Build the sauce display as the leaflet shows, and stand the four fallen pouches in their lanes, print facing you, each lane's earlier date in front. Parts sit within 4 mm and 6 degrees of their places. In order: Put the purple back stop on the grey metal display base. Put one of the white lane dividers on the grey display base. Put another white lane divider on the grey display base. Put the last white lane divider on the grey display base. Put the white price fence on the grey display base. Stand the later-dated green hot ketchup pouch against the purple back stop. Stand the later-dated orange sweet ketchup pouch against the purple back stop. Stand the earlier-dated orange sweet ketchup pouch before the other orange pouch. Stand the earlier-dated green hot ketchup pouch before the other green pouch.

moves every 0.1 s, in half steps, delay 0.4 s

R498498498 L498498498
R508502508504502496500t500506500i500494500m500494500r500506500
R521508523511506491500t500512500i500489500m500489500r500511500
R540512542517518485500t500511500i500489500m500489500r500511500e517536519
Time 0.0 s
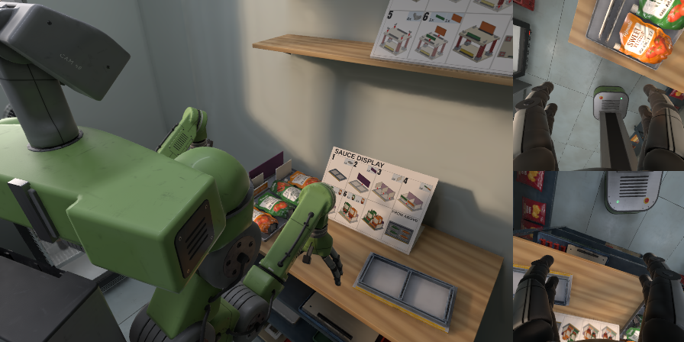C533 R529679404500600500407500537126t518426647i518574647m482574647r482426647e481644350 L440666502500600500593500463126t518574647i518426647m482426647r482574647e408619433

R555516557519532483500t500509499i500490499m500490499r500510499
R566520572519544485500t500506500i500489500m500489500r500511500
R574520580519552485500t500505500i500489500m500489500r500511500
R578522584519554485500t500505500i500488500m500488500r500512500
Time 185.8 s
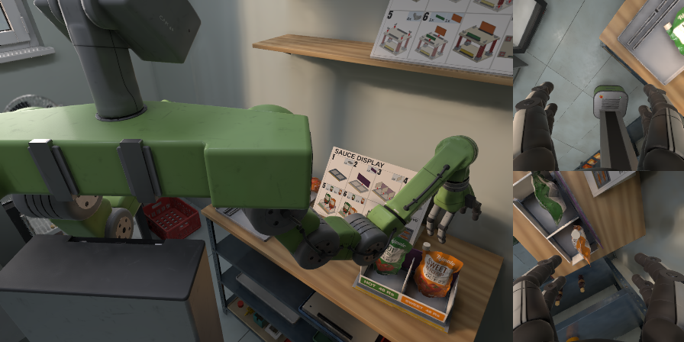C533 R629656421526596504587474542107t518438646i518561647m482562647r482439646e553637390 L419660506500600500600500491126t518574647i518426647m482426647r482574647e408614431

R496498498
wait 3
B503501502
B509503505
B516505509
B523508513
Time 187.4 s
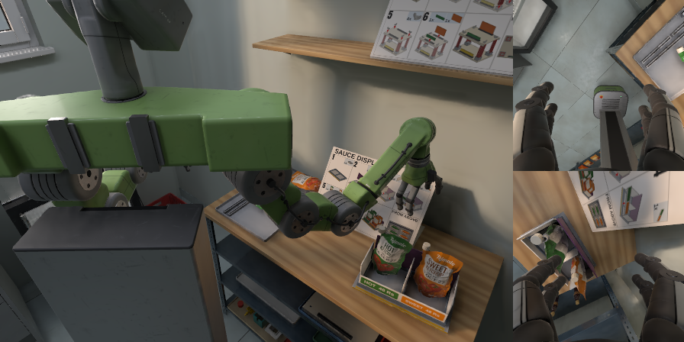C533 R617656455526596506583474549107t518438646i518561647m482562647r482439646e545637415 L401660523500600500600500499126t518574647i518426647m482426647r482574647e398614446

B554521532
B554521532
B554520532
B553520531
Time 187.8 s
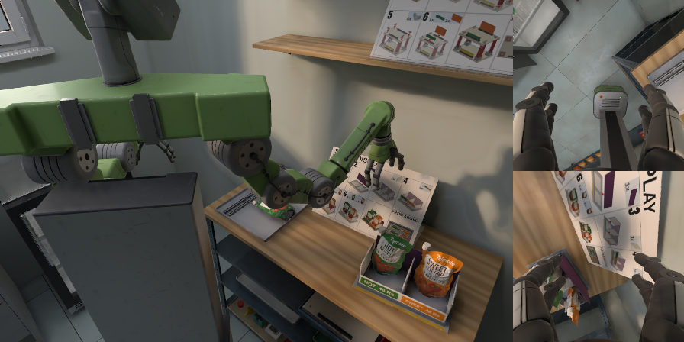C533 R601657490525596509579474556107t518438646i518561647m482562647r482439646e532637444 L380660540500600500600500507126t518574647i518426647m482426647r482574647e383614463

B549519529
B546518526
B542516524
B537514522
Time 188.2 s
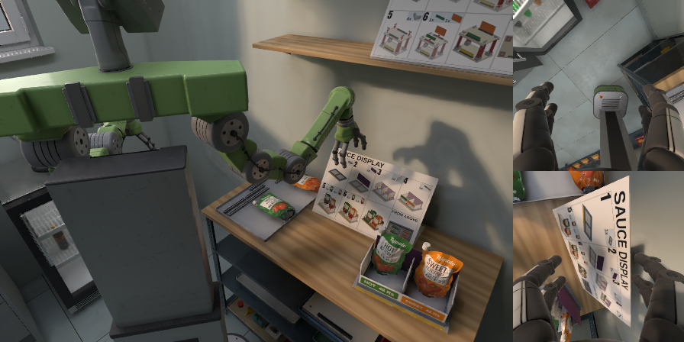C533 R580656528524596511573474563107t518438646i518561647m482562647r482439646e516637475 L355660557500600500599500517126t518574647i518426647m482426647r482574647e366614479

B532512519
B526509515
B520507512
B514505509
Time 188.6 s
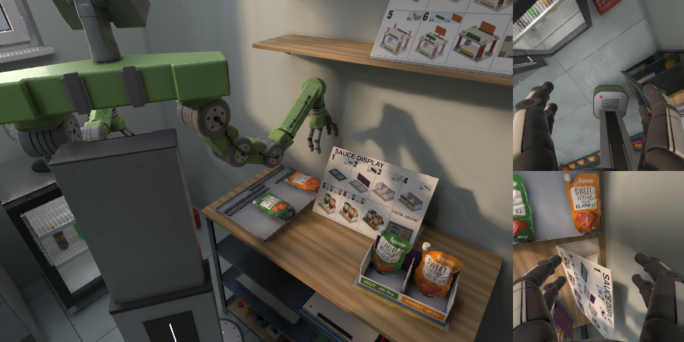C533 R560657557524596513568474568107t518438646i518561647m482562647r482439646e500637500 L334661569500600500597500524126t518574647i518426647m482426647r482574647e350614493

B508503504
hold
hold
hold
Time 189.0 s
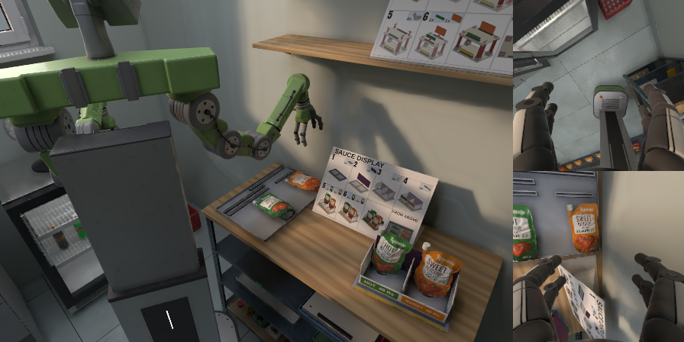C533 R548657572523596514565474571107t518438646i518561647m482562647r482439646e490637514 L322660574500600500596500528126t518574647i518426647m482426647r482574647e340614499

hold
hold
hold
hold
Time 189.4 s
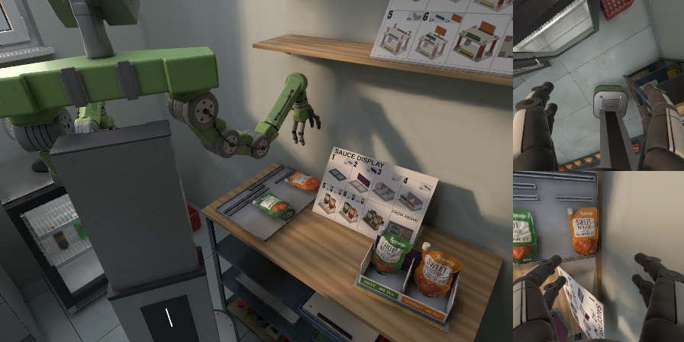C533 R547656573523596514565474571107t518438646i518561647m482562647r482439646e488637517 L321660575500600500596500529126t518574647i518426647m482426647r482574647e339614501

hold
hold
hold
R498502496 L498504496
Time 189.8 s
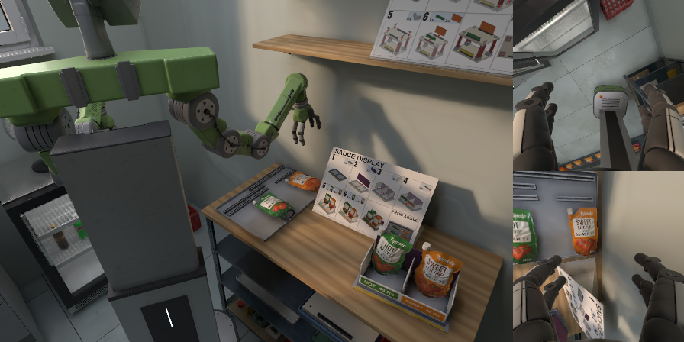C533 R547657573523596514565474571107t518438646i518561647m482562647r482439646e488637517 L320660575500600500596500529126t518574647i518426647m482426647r482574647e339614501

R498516498e500518502 L498518498e500518504
R496534500e500534502 L498536498e500534504
R496546500e498546502 L498548498e500546502
R498548498e498548500 L498550498e500548502
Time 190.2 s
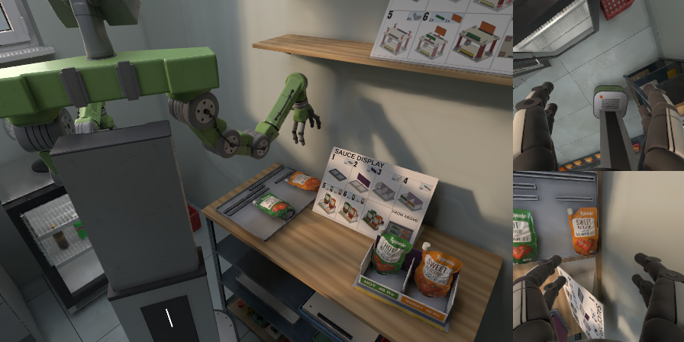C533 R547657573523596514565474571107t518438646i518561647m482562647r482439646e488637517 L321660575500600500596500529126t518574647i518426647m482426647r482574647e339614501

R500550496e500548500 L498550496e500550502
R500544496e500546502 L498546496e500546502
R498536496e502542504 L498538496e500542504
R498524496e502534504 L498526496e500532504
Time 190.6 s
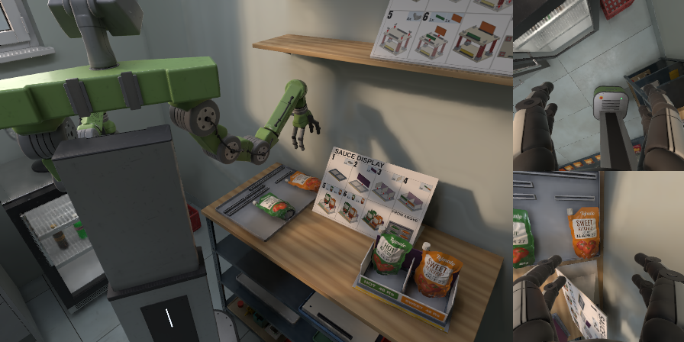C533 R547665574523596514565474571107t518438646i518561647m482562647r482439646e488643517 L321669575500600500596500528126t518574647i518426647m482426647r482574647e339620501

hold
hold
hold
hold
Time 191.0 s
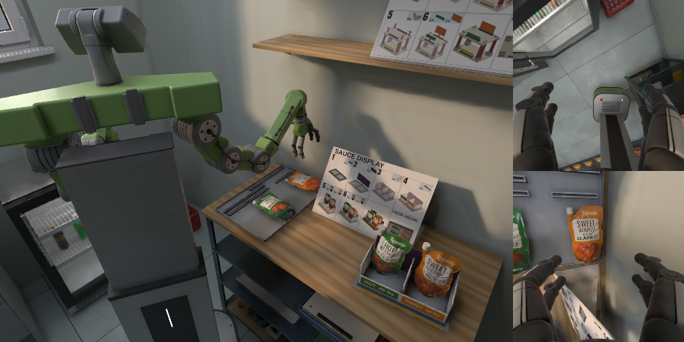C533 R547674573523596514565474571107t518438646i518561647m482562647r482439646e488653517 L320678575500600500596500529126t518574647i518426647m482426647r482574647e339630501

hold
R496522502498500504500
R496548506494500508500
R495574510485500513500
R497590512481500517500
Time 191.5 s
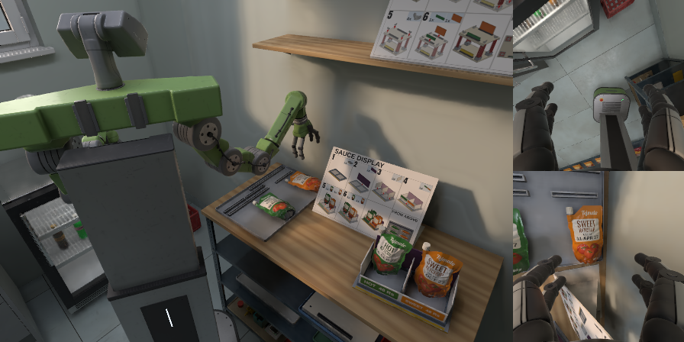C533 R547675573523596514565474571107t518438646i518561647m482562647r482439646e488655517 L320678575500600500596500529126t518574647i518426647m482426647r482574647e339632501

R495600514481500519500
R495596512483500517500
R496574506489498511500
R496550502
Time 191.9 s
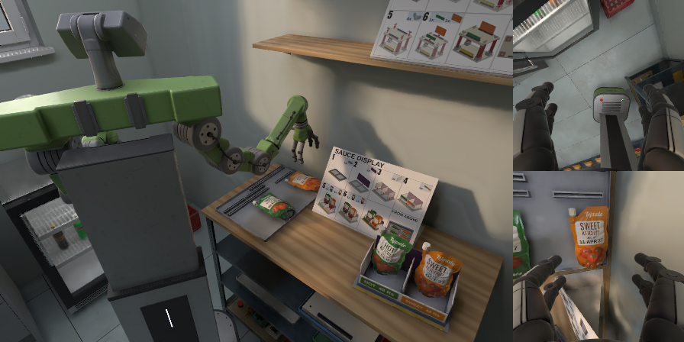C533 R547684575517598508566482572107t518438646i518561647m482562647r482439646e488655518 L320679575500600500596500529126t518574647i518426647m482426647r482574647e339632501

R496526498
hold
hold
R500498498
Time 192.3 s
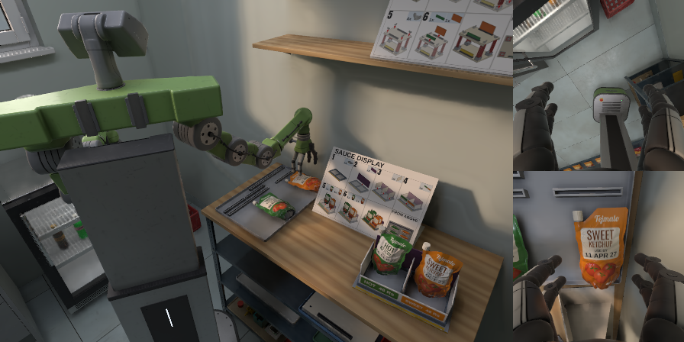C533 R546704577505600495567500574107t518438646i518561647m482562647r482439646e491651523 L321679575500600500596500529126t518574647i518426647m482426647r482574647e339632501

hold
hold
hold
hold
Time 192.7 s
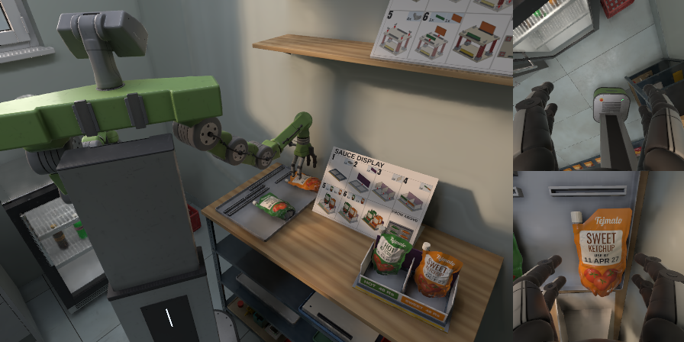C533 R545707577505600496567500574107t518438646i518561647m482562647r482439646e491652522 L320679574500600500596500529126t518574647i518426647m482426647r482574647e339632501

R498512492
R497530490
R496548492498498500500
R498554496
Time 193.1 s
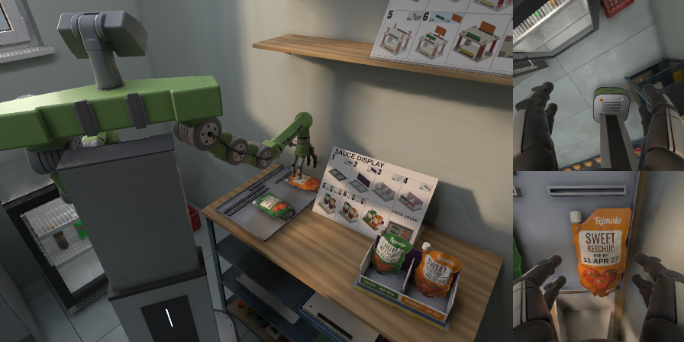C533 R546707577505600496567500574107t518438646i518561647m482562647r482439646e491652522 L321679575500600500596500529126t518574647i518426647m482426647r482574647e339632501

R498550498
R498538498
R498530496
R496526494
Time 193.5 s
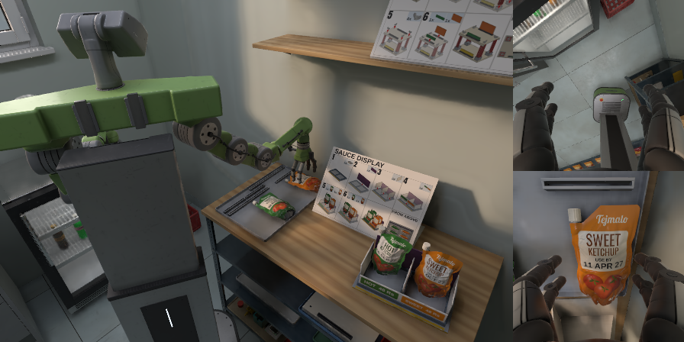C533 R546715576505600495566501575107t518438646i518561647m482562647r482439646e491653522 L320679575500600500596500529126t518574647i518426647m482426647r482574647e339632501

R493516490m500499500
R487512483
R483508479m500498500
R481506477i500497501
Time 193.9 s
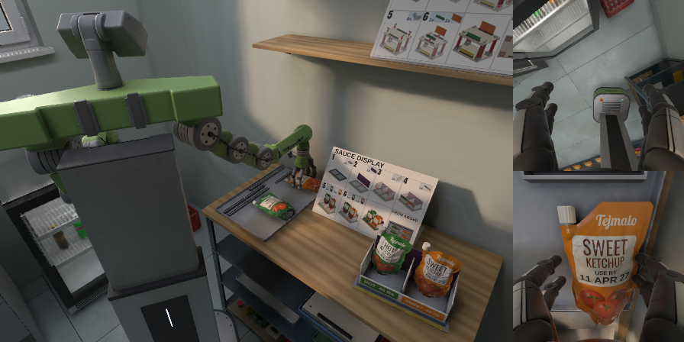C533 R546723576505600495566500575107t518438646i518561646m482561647r482439646e491653522 L320679575500600500596500529126t518574647i518426647m482426647r482574647e339632501

R479506475m500493501
R479504475i500492502m500490502 L498498496
R483504479i500490502m500488502
R491506487t500501500i500489503m500487503
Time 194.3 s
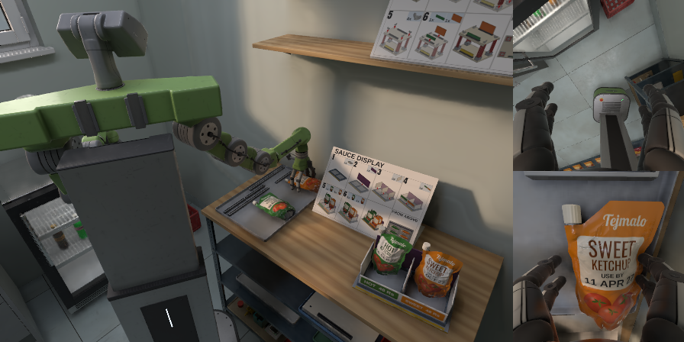C533 R544724574507600496566499575112t518439646i518566645m482567645r482439646e489657520 L321679575500600500596500529126t518574647i518426647m482426647r482574647e339632501

R504506502i500488503m500486503
R513508513m500485503
R517508517i500490502m500486503
R515506517
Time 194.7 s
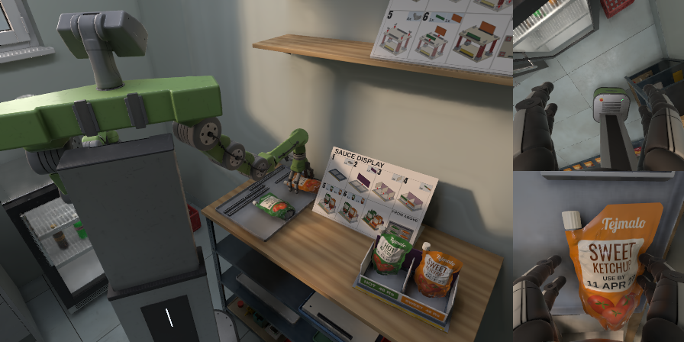C533 R542724572507600497566498575112t518438646i518566645m482567644r482439646e486661516 L320679575500600500596500529126t518574647i518426647m482426647r482574647e339632501

R510504509m500494502
Ri500503500m500499501
Ri500507500m500502501
Ri500509499m500504500
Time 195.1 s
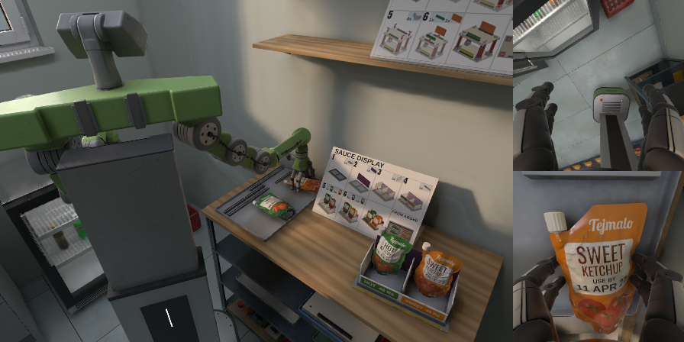C533 R545725575506600496566499575099t518439646i518554648m482555647r482439646e489656520 L320679575500600500596500529126t518574647i518426647m482426647r482574647e339632501

Rt500505500i500503499m500501499r500502500
R498502494t500510501i500496499m500497499r500508501
R495496490t500515500i500490499m500492498r500513500
R491492487t500513500i500489499m500490499r500512500
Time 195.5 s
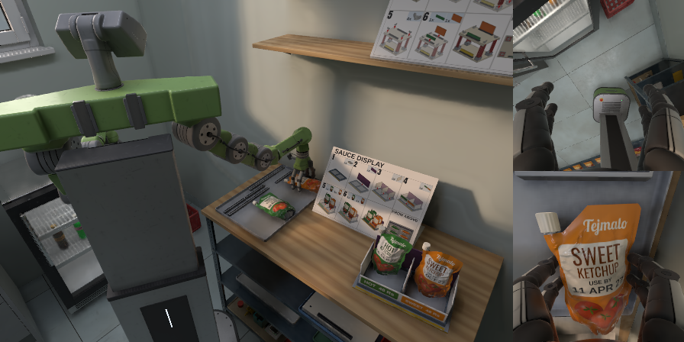C533 R545725576506600496566499575097t518438646i518551648m482553648r482439646e491653522 L320679574500600500596500529126t518574647i518426647m482426647r482574647e339632501

R489490487t500509500i500488500m500489500r500512500
R491490487t500506500i500487500m500501500r500512500
R494490492t500505500i500487500r500512500
R498490496t500506500i500500501r500512500
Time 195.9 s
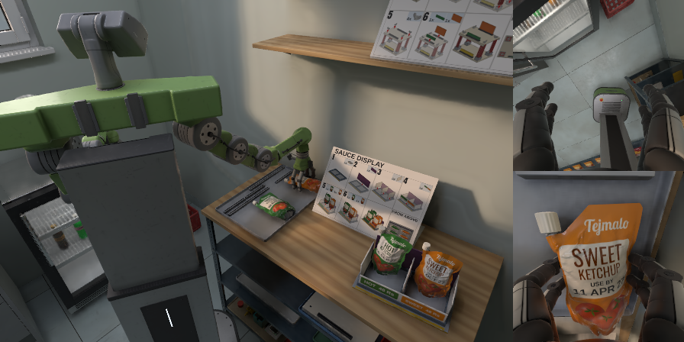C533 R545725576506600496566499575085t518449647i518551647m482552646r482447647e490654521 L321679575500600500596500529126t518574647i518426647m482426647r482574647e339632501

Rt500507500i500501500r500512500
R500494498t500508500r500512500
Rt500511500i500501500r500505500
Rt500501500i500498500m500496501r500502500
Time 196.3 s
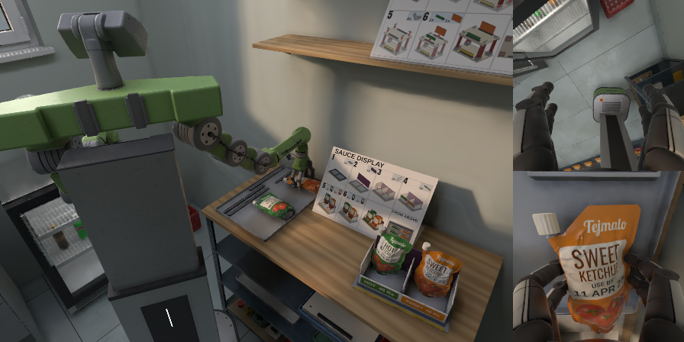C533 R544724574506600495566500575073t518455646i518545647m482553646r482457647e489657520 L321678575500600500596500529126t518574647i518426647m482426647r482574647e339632501

Rt500505499i500487500m500486501r500511498
Rt500510498i500477498m500477499r500520495
Rt500515497i500474497m500474498r500524494
Rt500514497i500476496m500476497r500522494
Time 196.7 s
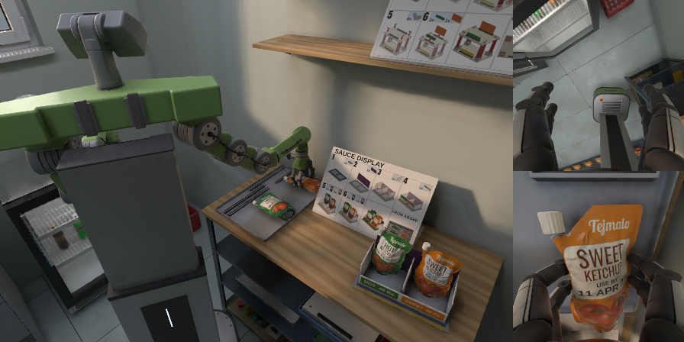C533 R544723574505600495566500575070t518464647i518550647m482554646r482464647e489656520 L321679575500600500596500529126t518574647i518426647m482426647r482574647e339632501

Rt500513498i500478496m500477497r500519496
Rt500511498i500479496m500478496r500517496
Rt500510498i500480496m500479496r500515496
Rt500507499m500482497r500512497
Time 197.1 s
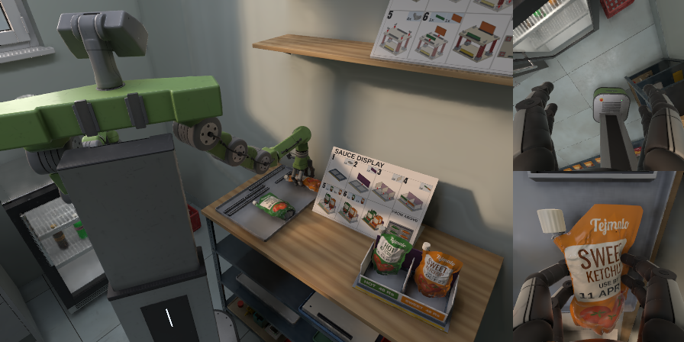C533 R544723575506600496566500575050t518472645i518538646m482542647r482475644e489656520 L321679575500600500596500529126t518574647i518426647m482426647r482574647e339632501

R494492494t500503500i500487497m500487498r500507499
R494480494t500500502i500492499m500491499r500504501
R494462494t500499501i500494499m500493499r500502501
R494444494t500499501i500496499m500495499r500502500
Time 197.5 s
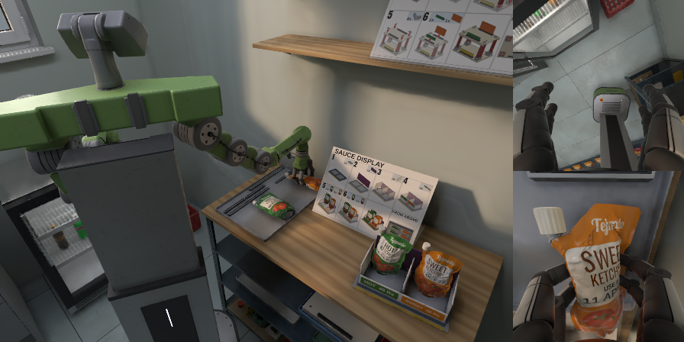C533 R545723575506600496566499575033t518481643i518531646m482534646r482485643e489656520 L321679575500600500596500529126t518574647i518426647m482426647r482574647e339632501

R492440494498492500500i500496500m500496500r500503500
R486448491492480498500t500499501i500497500m500498500r500503500
R486460491488468493500t500499501m500499500r500503500
R488474493484462491500
